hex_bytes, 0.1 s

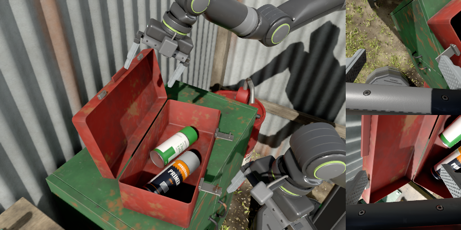R -50 322 573, -45 89 -1, 89 45 5, 110. L 167 473 277, -27 96 7, -45 -19 87, 110. Camera 670, 1 63 78, 100 -2 0

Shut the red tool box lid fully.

8407D181384589A6C0001800800800800800800000
